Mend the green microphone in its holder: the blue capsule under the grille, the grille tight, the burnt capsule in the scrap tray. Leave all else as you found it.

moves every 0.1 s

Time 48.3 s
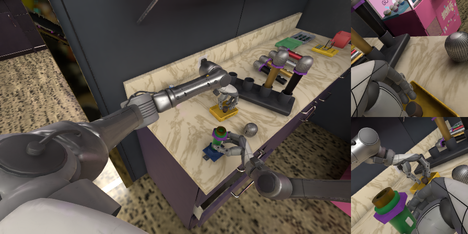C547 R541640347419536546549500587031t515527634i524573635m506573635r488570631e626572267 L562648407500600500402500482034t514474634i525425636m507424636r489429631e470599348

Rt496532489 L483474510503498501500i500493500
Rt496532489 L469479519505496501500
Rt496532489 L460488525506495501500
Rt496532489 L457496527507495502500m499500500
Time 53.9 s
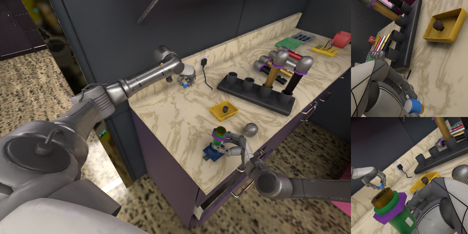C547 R541640347419536546549500587031t515526634i526573635m507573635r489570631e626572267 L513635436493593537402499483019t516467634i526431636m506432635r489437631e433594350

Rt495533489 L536479461500515500500t501484495
Rt495532489 L533479459500514499500t501484495
Rt495532489 L530479457499514499500t501484495i497512496
Rt495532489 L528479455499515500500t501484495
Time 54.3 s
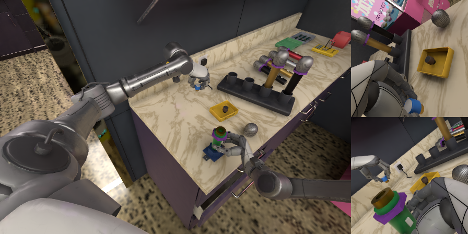C547 R541640347419536546549500587031t515526634i526572635m507573635r489570631e626572267 L527627419501592538400500504019t516467634i525430636m506432635r489437631e433594350

Rt495533489 L525478453499515500500t501484495
Rt495533489 L521478451499515500500t501484495
Rt495532489 L517478450499514500500t501484495
Rt495532489 L515478449499514500500t501484495
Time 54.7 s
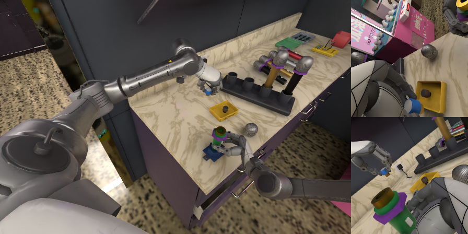C547 R541640347419536546549500587031t515526634i526572635m507573635r489570631e626573267 L536618399509592537403499525019t516467634i525430636m506432635r489437631e432592351

Rt495532489 L512479449499515500500t500484495
Rt495533489 L510479448499515500500t500484495
Rt495533489 L508480448499514500500t500484495
Rt495532489 L507482446499514500500t500484495
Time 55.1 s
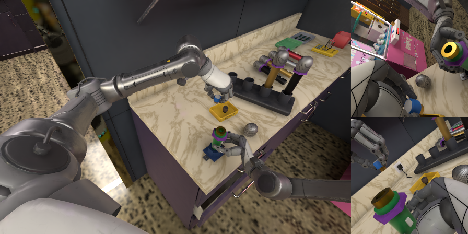C547 R541640347419536546549500587031t515526634i526573635m507573635r489570631e626573267 L541610377516592535410499545019t516467634i525430636m506432635r489437631e431590352

Rt495532489 L504486445499515500500t500484495
Rt495532489 L501490445499515500500t500484495
Rt495532489 L498497446499514500500t500484495i499513496
Rt495532489 L495504448499514500500t500484495
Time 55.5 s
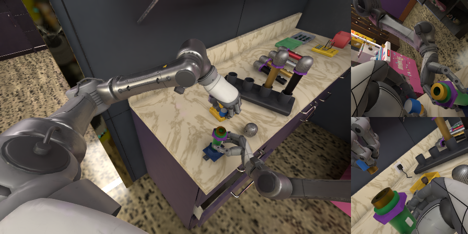C547 R541640347419536546549500587031t515526634i526572635m507573635r489570631e626573267 L541607354523592530422499562019t516467634i525431636m506432635r489437631e431589352

Rt495532489 L496511462499511500500t500484495
Rt495532489 L498516481499506500500t500485495
Rt495532489 L500513493499503500500t500485495
Rt495532489 Lt500484495
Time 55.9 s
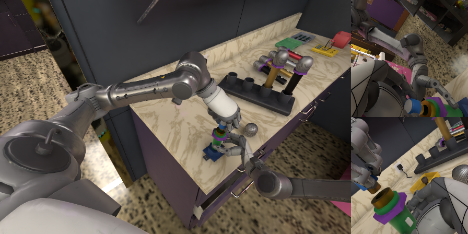C547 R541640348419536546549500587031t515526634i526573635m507573635r489570631e626573267 L540613347526593528427499569019t516467633i526431636m506432635r489437631e429593350

Rt495532489 L500500498499500500500t500484496
Rt495532489 L500499498499500500500t500484496
Rt495532489 Lt500484496
Rt495532489 Lt500484495
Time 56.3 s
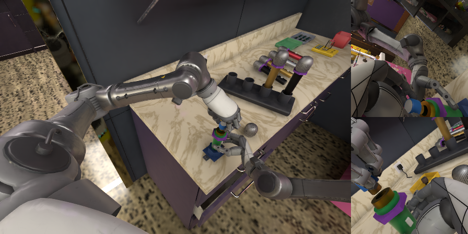C547 R541640348419536546549500587031t515526634i526572635m507573635r489570631e626573267 L540613347526593527428500569019t516467634i526431636m506432635r489437631e429593350

Rt495532489 L500500500498500501500t500484495
Rt495532489 L501502502495500503500t500484495
Rt495532489 L501502502495500503500t500484495
Rt495532489 L500502500t500484495
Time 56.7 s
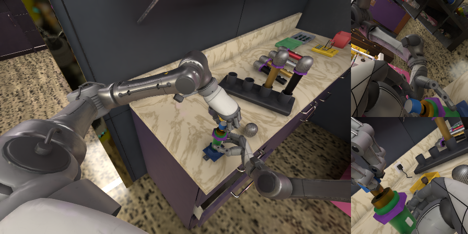C547 R541640347419536546549500587031t515526634i526573635m507573635r489570631e626573267 L541614348523595521428502569019t516467634i526431636m506432635r489437631e430592350

Rt495532489 L499501499500498500500t500484495m500504499
Rt495532489 L499501498500495500500t500484495
Rt495532489 L500501498500492500500t500484495
Rt495532489 L500501498500491500500t500485495
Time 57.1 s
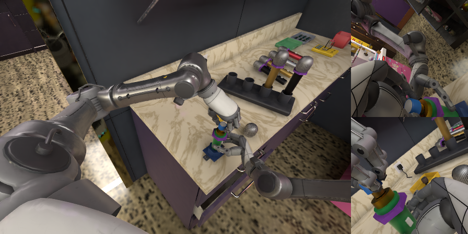C547 R541640347419536546549500587031t515526634i526572635m507573635r489570631e626573267 L541615348521595523422502563019t516467634i526431636m506432635r489437631e430594350

Rt495532489 L500501498500491500500t500485495
Rt495532489 L500501498501491500500t500485495
Rt495532489 L500501498501491500500t500485495
Rt495532489 L500501498500491500500t500485495
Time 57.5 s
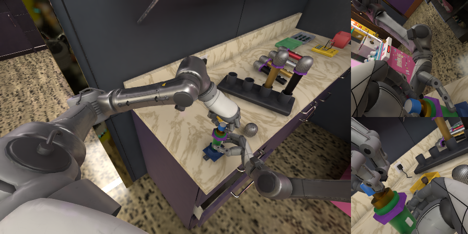C547 R541640348419536546549500587031t515526634i526572635m507573635r489570631e626573267 L540615348518595526414502551019t516467634i526431636m506432635r489437631e430596348

Rt495532489 L500501499500493500500t500485495
Rt495532489 Lt500485496
Rt495532489 Lt499485496
Rt495532489 Lt499485496
